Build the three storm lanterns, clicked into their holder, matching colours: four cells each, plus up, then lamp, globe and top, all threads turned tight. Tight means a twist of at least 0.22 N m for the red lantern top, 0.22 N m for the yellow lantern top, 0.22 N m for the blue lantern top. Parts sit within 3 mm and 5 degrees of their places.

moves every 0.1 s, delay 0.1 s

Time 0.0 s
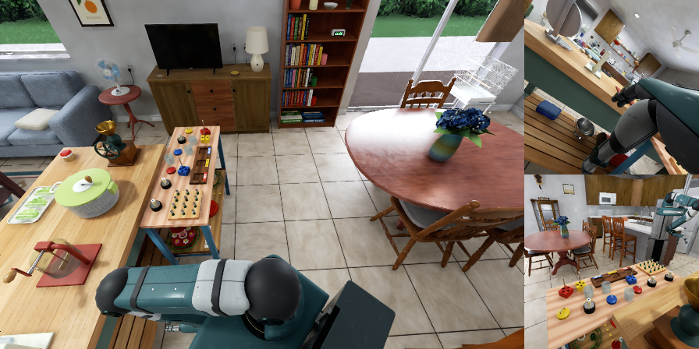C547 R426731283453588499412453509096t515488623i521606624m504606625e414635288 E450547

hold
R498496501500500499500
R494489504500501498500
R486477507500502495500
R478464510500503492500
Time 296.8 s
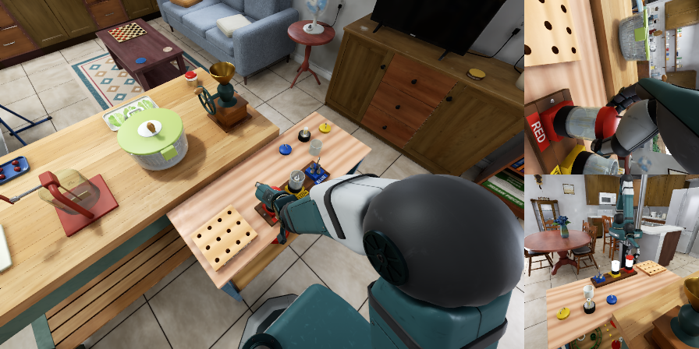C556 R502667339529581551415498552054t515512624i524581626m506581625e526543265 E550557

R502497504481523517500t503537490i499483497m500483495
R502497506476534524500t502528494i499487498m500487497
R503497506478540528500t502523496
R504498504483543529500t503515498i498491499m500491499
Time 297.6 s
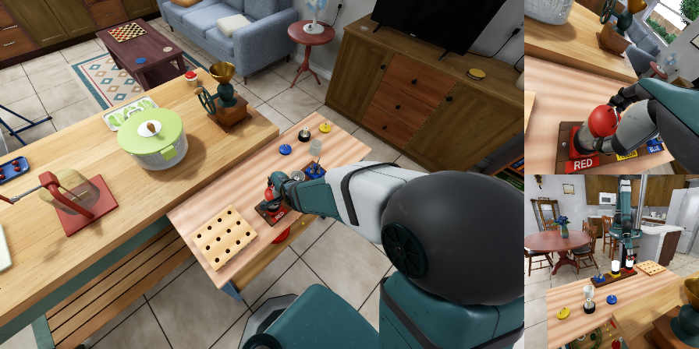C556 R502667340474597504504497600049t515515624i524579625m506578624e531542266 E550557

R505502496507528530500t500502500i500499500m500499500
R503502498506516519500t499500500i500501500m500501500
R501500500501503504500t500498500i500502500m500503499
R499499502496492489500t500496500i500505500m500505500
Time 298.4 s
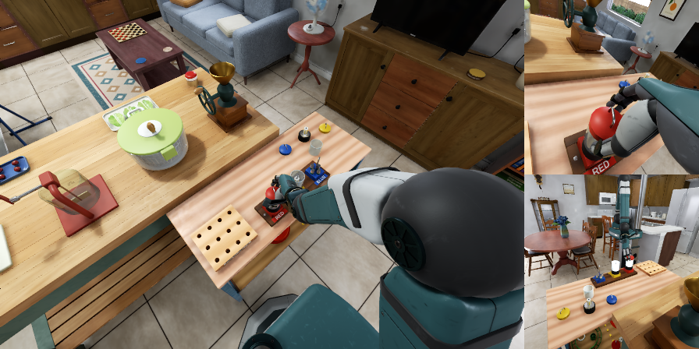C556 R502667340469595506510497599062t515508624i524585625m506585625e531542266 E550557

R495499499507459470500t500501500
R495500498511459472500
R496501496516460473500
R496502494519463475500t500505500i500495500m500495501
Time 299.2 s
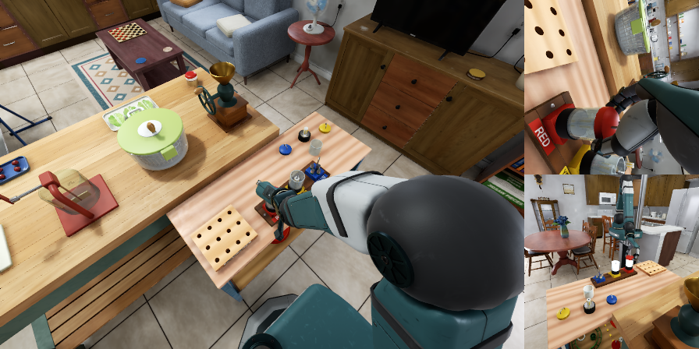C556 R502667340528586542419498558053t515512624i524581626m506580626e527542265 E550557

R502498504484523516500t502531493i498485498m500486496
R502498505480533523500t502523495i499489498m500490497
R503499504482539526500t502517497i499490499m500491498
R505499503487541528500t502512498i499493499m500493499
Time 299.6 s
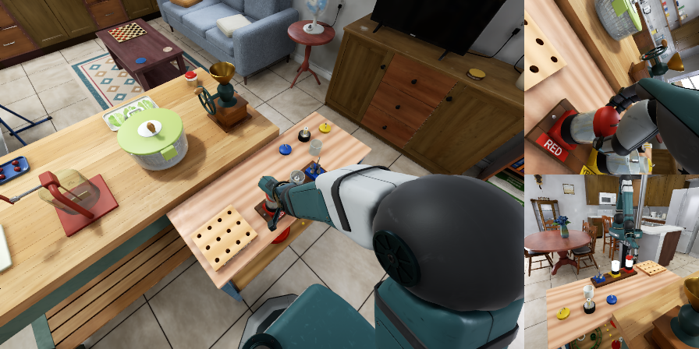C556 R502667340518597516441498581048t514516624i524579625m506579625e528542265 E550557

R505500501492541529500t502509499i499495500m500495500
R506501500496540531500t502507500i499497500m500496500
R506502498501539533500t501505500m500497500
R506503497505535534500t501504500i499498500m500498500
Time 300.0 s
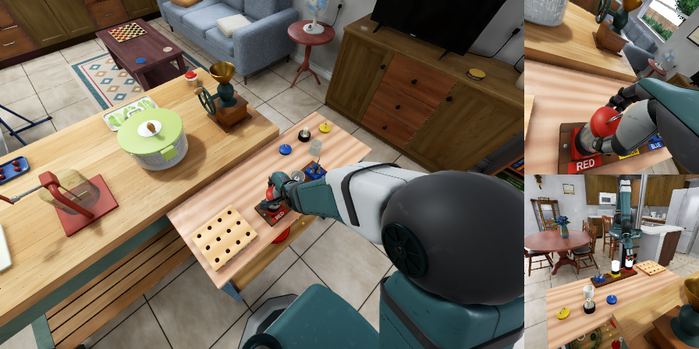C556 R502667340478597502499497600049t515515624i524578626m506579625e531542266 E550557

R505503496507526528500t500502500i500499500m500499500
R503502497506515519500t500499500i500501500m500501500
R502502499504507510500t500498500i500503500m500503500
R501501500t500496500i500505500m500505500
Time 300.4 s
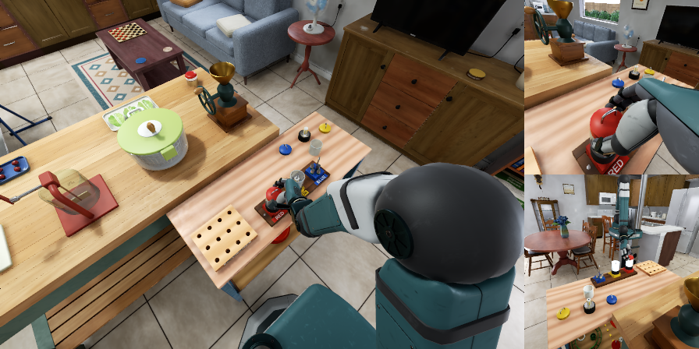C556 R503667340446580524539498592051t515514625i524579626m506580625e531545269 E550557

Rt500494500i500506500m500506500
R500500499500500500500t500496500m500503500
Ri499501500
R500499500499499498500
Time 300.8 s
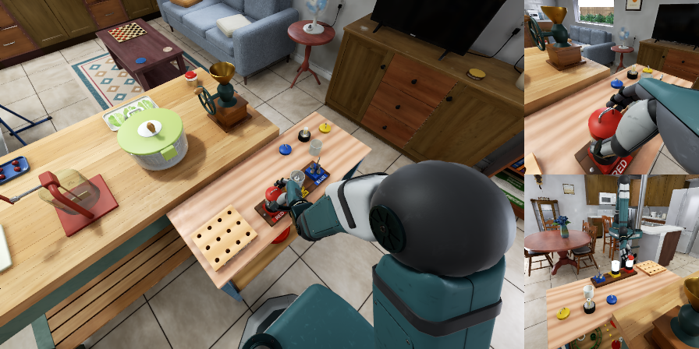C556 R503667340444578527541498591062t515508625i524585626m506585625e530545270 E550557

R499498501497494491500
R498498502494486483500t500501500
R496497503493476473500
R495497503494466466500
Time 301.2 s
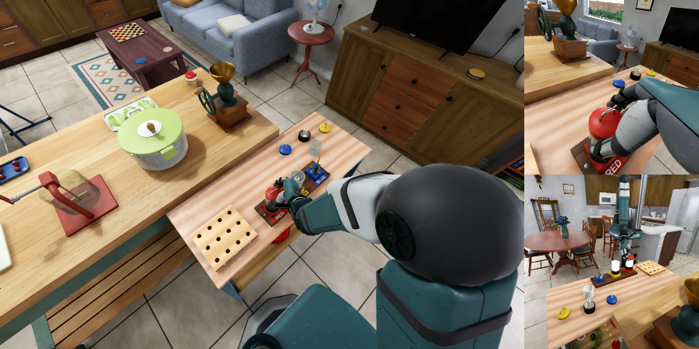C556 R503667340453586518531498595062t515508625i524585626m506585625e531544268 E550557

R494497502499459465500
R494499500504457467500
R494500498510456469500
R495500497514458471500t500504500i500497500m500495500
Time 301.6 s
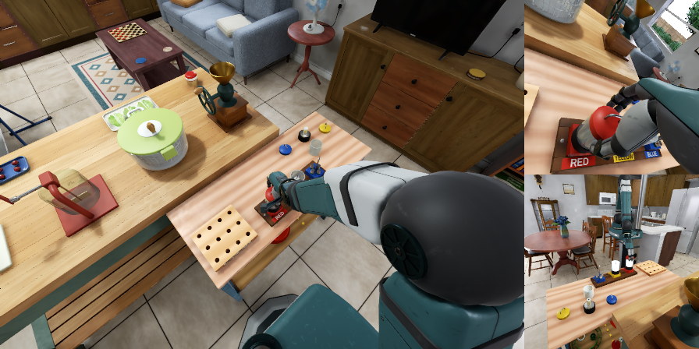C556 R502667340497600502473497596061t515509625i524585626m506585625e530542265 E550557

R497501496514466477500
R498501497511478485500t500504500i500496500m500495500
R499500499502496498500t500499500i500501500m501500500
R500499502493513509500t501518498i500492499m500492498
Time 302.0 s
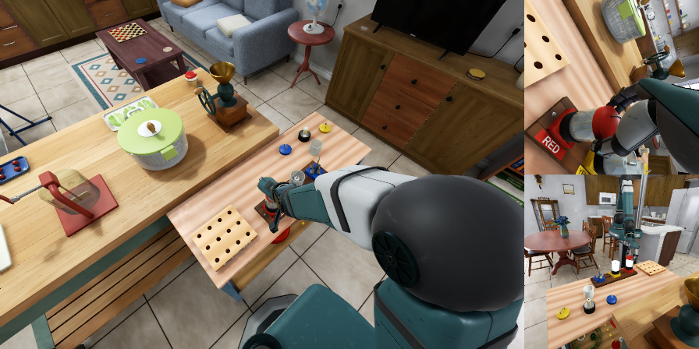C556 R502667340525593527429498570054t515512625i523582626m506581625e528542264 E550557

R503499503487529519500t503535491i499483497m499483495
R505499503485539526500t504542487i498479496m499479494
R505499503489543530500t504533491i498484497m500484496
R505500501494544533500t503528493m500485497
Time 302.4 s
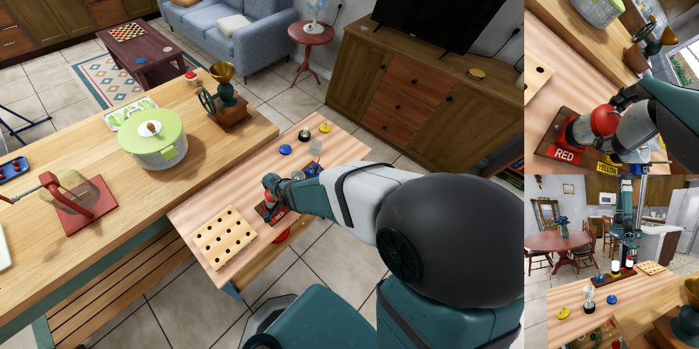C556 R502667340506600505460498592047t514517624i524580625m506578624e529542265 E550557

R506501498499542535500t503520496i499488499m500489499
R506503497504539536500t502512498i499493499m500493499
R504503497507529531500t501505500i500498500m500498500
R503502497507519523500t501500500i500502500m500502500
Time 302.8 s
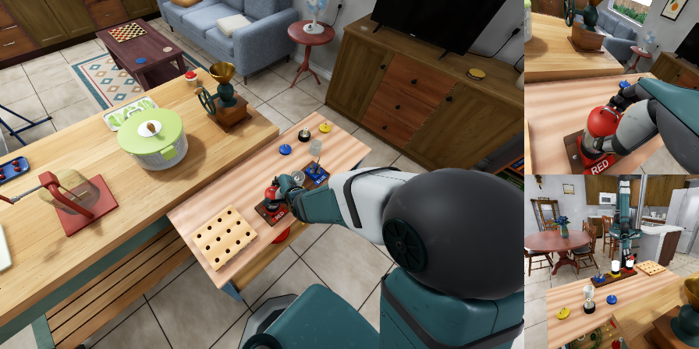C556 R503667340459590512523497597048t514516624i524579626m506577624e531543267 E550557

R501502498505510513500t500499500i500504500m500504500
Rt501497500i500505500m500506500
Rt501492500i500507500m500508501
Ri500503500m501506501
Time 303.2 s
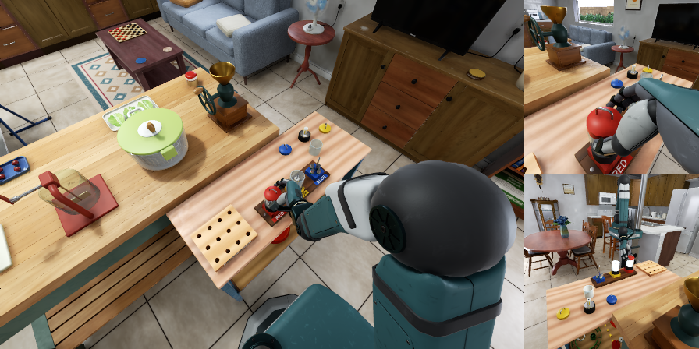C556 R503667340444578527541498591054t514513624i524583626m506581624e531545270 E550557

Rt501496500i500499500m501501501
Rt501500500
Rt501502500
R500499500499499499500t500501500i500501500
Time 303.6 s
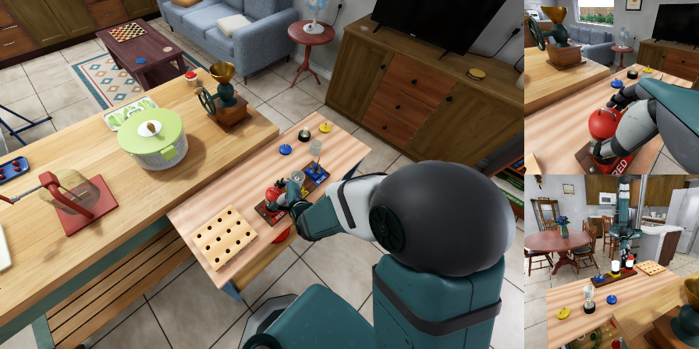C556 R503667340444578527541498591063t515507624i524585626m507585625e531545270 E550557

R499499501497495493500t500507500i500497500m500496500
R498498502495489485500t500501500i500501500m500499500
R496497503494478475500t500508499i500496499m500496499
R495497503494468467500t500498500i500501500m500502500
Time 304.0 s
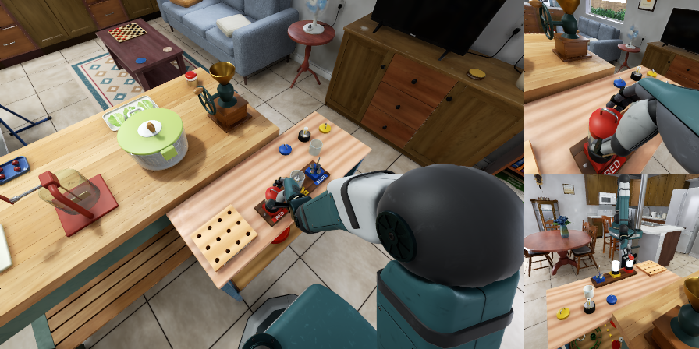C556 R503667340455588516529497596058t515511625i524584626m507583625e531544268 E550557

R495497502497461465500i500501500
R495498501502459467500
R494499499508457469500
R494500497513457471500
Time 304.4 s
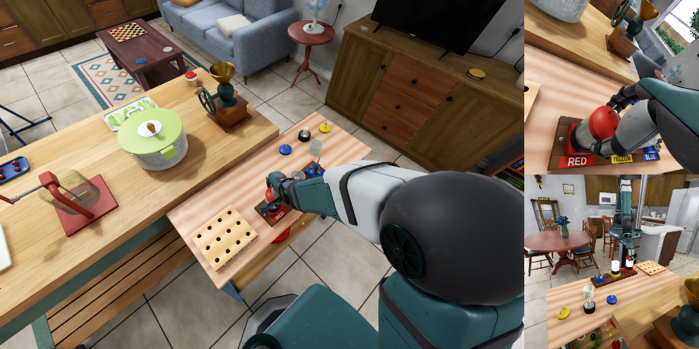C556 R502667340500600503469498595060t515510625i524584626m507584626e530542265 E550557

R496501495519459472500
R497502494522462474500t500506500i500494500m500494500
R498502494520472480500t500512500i500488500m500488500
R499502496515483488500t500512500i500488500m500488500
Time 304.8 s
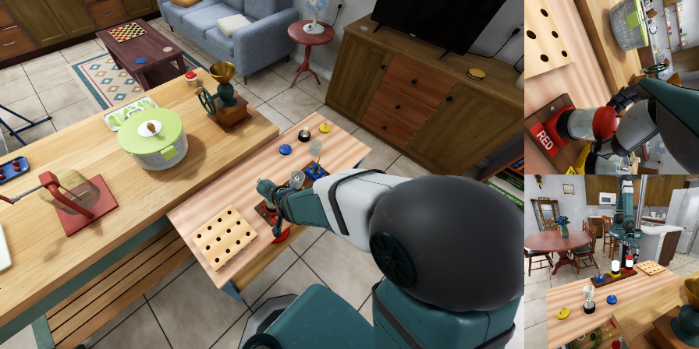C556 R502667340528588539421498561054t515512625i524581626m507581626e527542265 E550557

R500502498509492494500t500508499i499496499m500497499
R500501499503497498500t502530493i498488498m499490496
Rt505548483i497478495m499480492
Rt506551479i497473493m499476490
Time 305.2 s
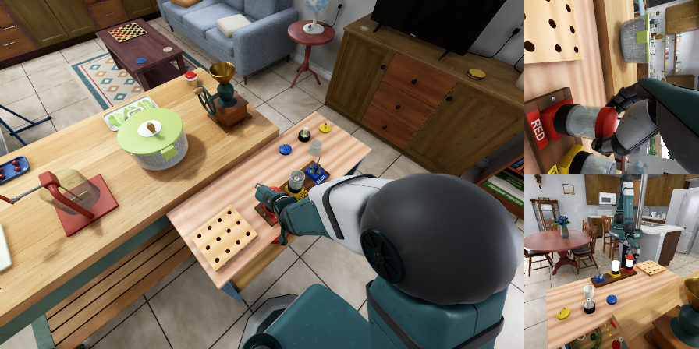C556 R502667339530580552414499551049t515515624i524579625m506578626e526543265 E550557

Rt506552477i497470492m499472489
R499500501500501501500
R499500501496504503500
R499499502492508506500
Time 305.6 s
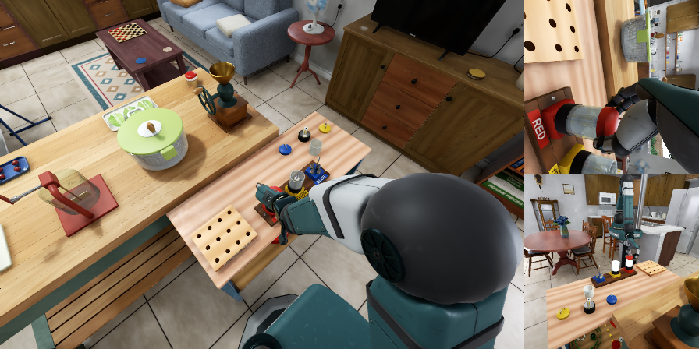C556 R502667339530581550415499552046t514517624i525577625m505578625e526543266 E550557

R499498503487516512500
R500498504483522516500
R500498504483526518500
R500499503486528519500
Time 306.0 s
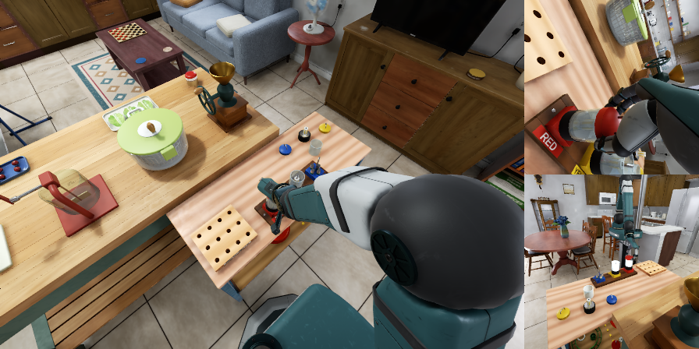C556 R502667340524594524431499573046t512516624i525576625m504577624e528542265 E550557

R501499501488529520500
R501500501490529520500t510553477i496474492m501474491
R502501500493529520500
R503501500495528520500
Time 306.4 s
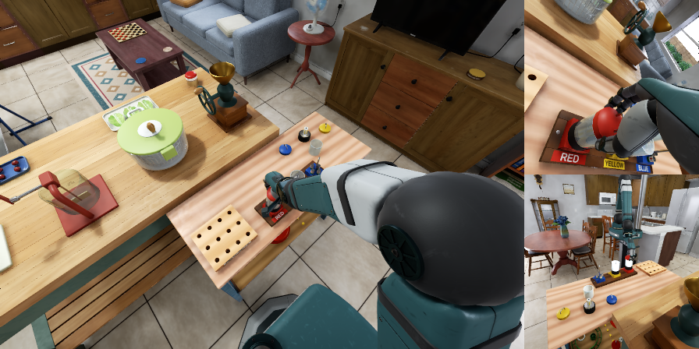C556 R502667340500600502469498595045t510516624i525575625m505578624e529542265 E550557

R502501500497523517500t514552478
R501502500499516512500
R500502499500508506500t518550479i496476493
hold
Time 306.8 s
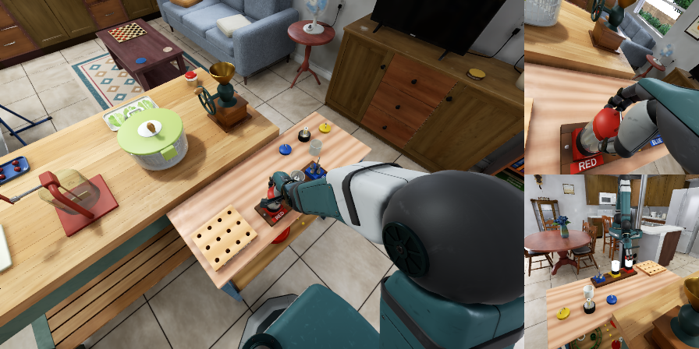C556 R502667340480598501497499600044t506517623i525574625m506579624e531542266 E550557

R500502500t520550479
hold
R501502500501502502500t519549480i495477493m499473492
R501502500501508506500
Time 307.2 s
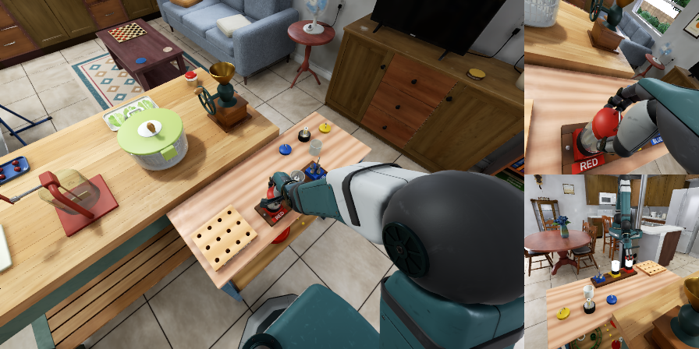C556 R502667340480598501498499600045t509517624i526574626m506578624e530542266 E550557

R503502500501514511500
R504502499502516514500t518549479
R504503499502515514500t518550478i495475492
R504503500502510509500
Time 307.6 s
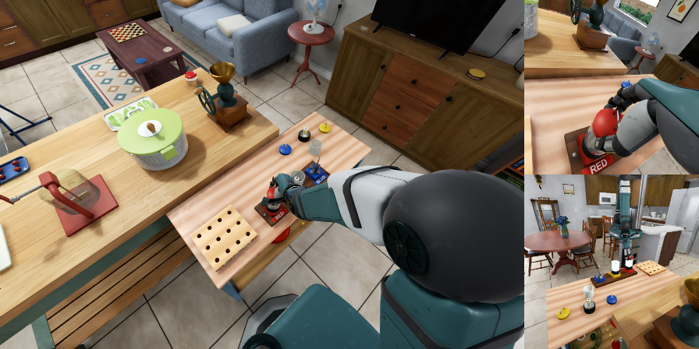C556 R502667340466594507515498599045t513517624i525575626m505579624e531542266 E550557

Rt515551477i496474492m500471491
hold
R504501501500502501500
hold
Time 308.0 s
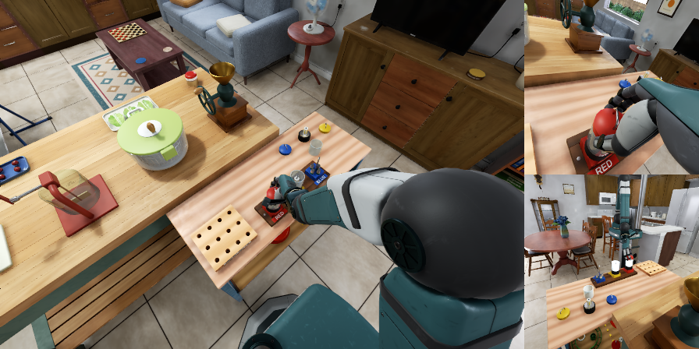C556 R502667340462592509520498598044t515517624i524575626m504579624e531543266 E550557

R503501500
R503501500
hold
hold
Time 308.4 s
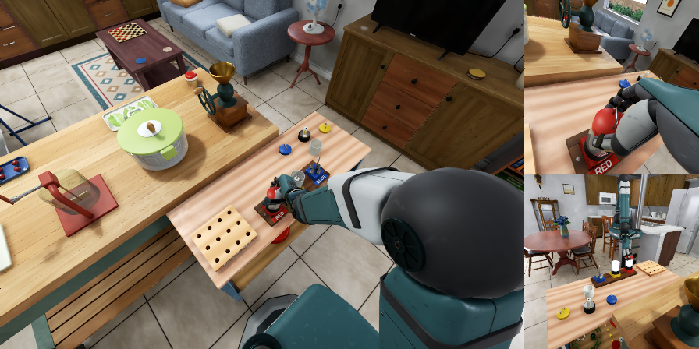C556 R502667340462592510520498598044t517517624i524575626m504578624e531543266 E550557

hold
R501501500499499499500t509547481i496476492m501475492
R501500500499497497500t504523495i498489498m501488498
Rt499500500i500501500m500500501
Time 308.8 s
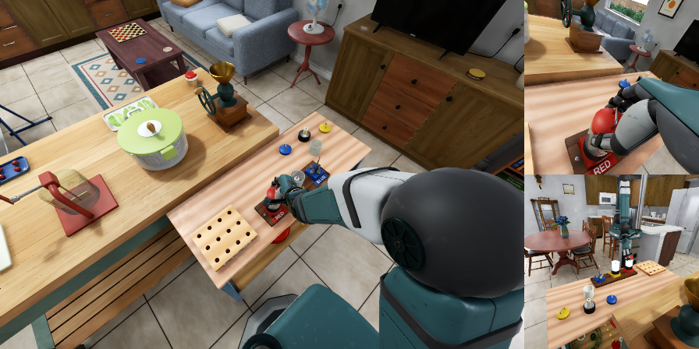C556 R502667340463593509518498598044t519517624i524575626m504577624e531543267 E550557

R501500500499500500500t498498500i501502500m500503501
Rt499496500i500504500m500505500
Rt498490500i500509500m501510500
Rt497491500i499509500m502509500
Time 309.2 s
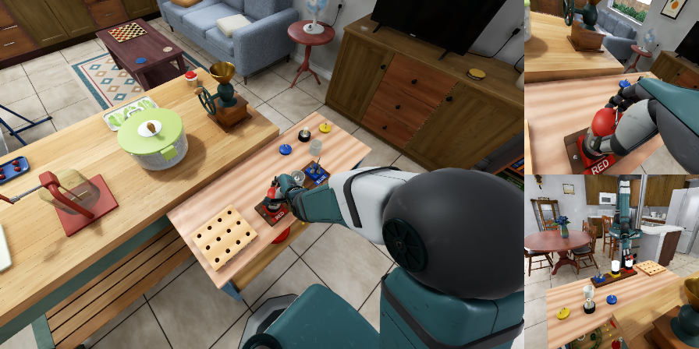C556 R503667340464593508517498599053t518513624i524579626m504582625e531542266 E550557

R500498499t498497500i500505500m502503501
R500494499t499502500i500499500m501496500
R500490500500499499500
R499489501500495496500
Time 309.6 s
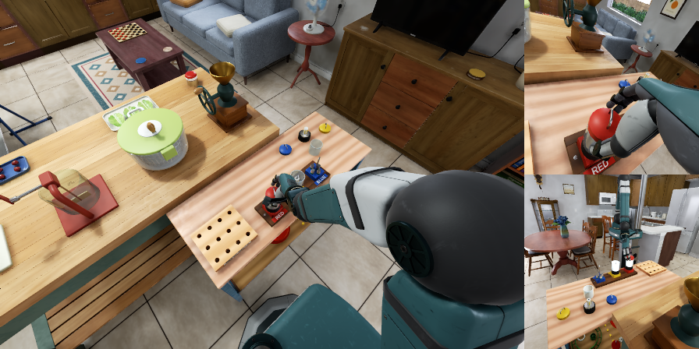C556 R503665340464593508517498599062t516508624i524585626m506585625e531542265 E550557

R498490501499491492500t499501500m501499500
R498493501499486488500
R497495501500482485500
R497496500502480485500t500501500
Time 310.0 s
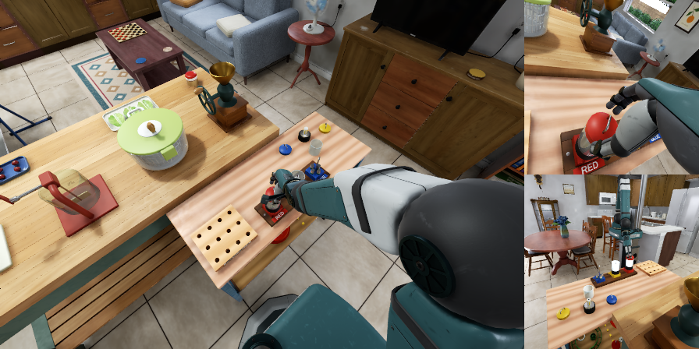C556 R503662340477597502500498600060t515509624i524584626m507584625e532540262 E550557

R497497500503481486500
R498497499502484488500
R498498499502488491500t500506500i500495500m500494500
R499499500502493495500t500505500i500499500m500498500
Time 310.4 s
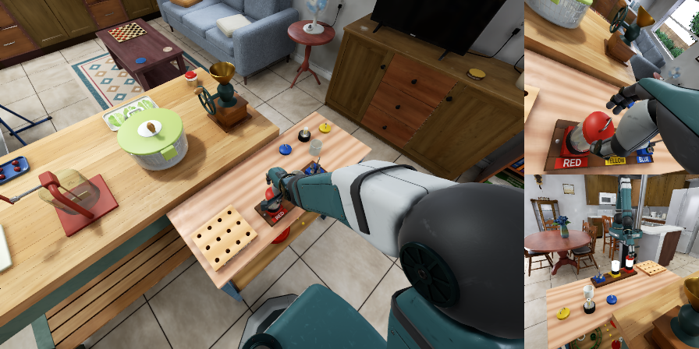C556 R502661340497600502474497596059t515510624i524584626m507583625e531539261 E550557

Rt501525497i499489499m499489498
R500501500t500504500i500495500m500495500
Rt500502500i500495499m500496500
Rt501510498i500493499m500495499
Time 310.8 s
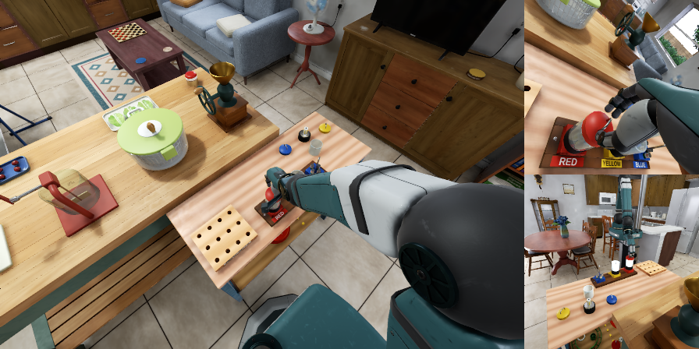C556 R502661340499600504470496595037t515523624i524575626m506575625e531539261 E550557

Rt503531491i498484497m499486496
Rt500498500i500501500m500501500
Rt499484503i501506501m500505502
R500503500t498477504i501509501m501508503
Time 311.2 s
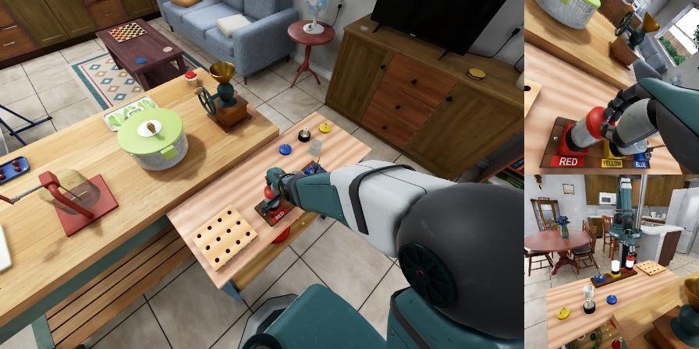C556 R502661340499600504470496595020t516534622i523568624m506569623e531539261 E550557

R500507500t499491501i500503501
R500509500m500500501
R500510500t500502500i500499500m500499500
R500514499
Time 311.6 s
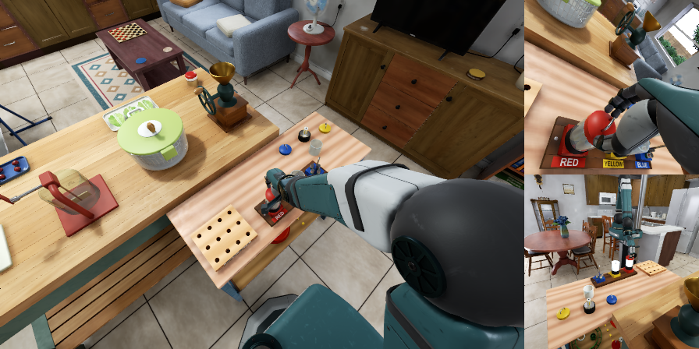C556 R502663341499600504470496595042t515518624i524574626m507575625e530540263 E550557

R500518499
R500520499t501509499i500497499m500496499
R500523499i500497500
R500523499
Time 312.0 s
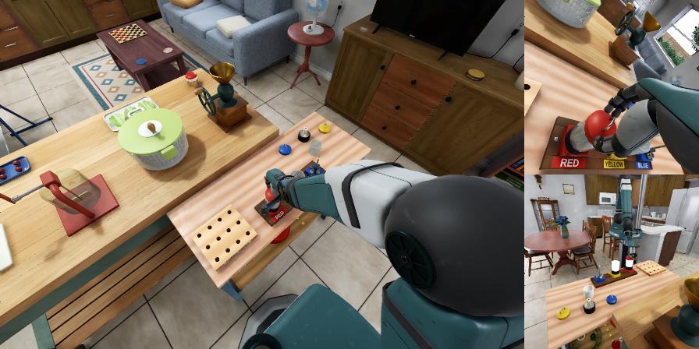C556 R502664342499600505470495595042t515517624i524573625m507575624e530541265 E550557

hold
hold
R500517499
R500511499
R500506499
